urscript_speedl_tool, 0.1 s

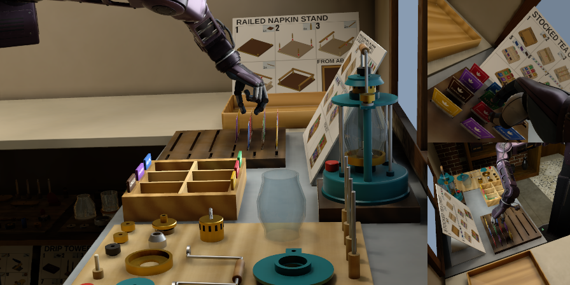R 68 345 1704, -6 100 0, 99 6 -9, 18, tips 13 24 104, 20 55 105, 5 55 105, -8 34 56, -17 32 50. Base. Camera 1263, -1 24 97, 100 6 0

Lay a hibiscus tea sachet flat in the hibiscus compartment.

speedl(in_tool([0.002, 0.008, 0.061, 0.00, 0.00, 0.00]), a=5)
rq_move(230)
set_thumb([0.000, 0.000, 0.000])
set_index([0.000, 0.000, 0.000])
set_middle([0.000, 0.000, 0.000])
set_ring([0.000, 0.000, 0.000])
set_little([0.000, 0.000, 0.000])
set_base([0.000, 0.000, 0.00])
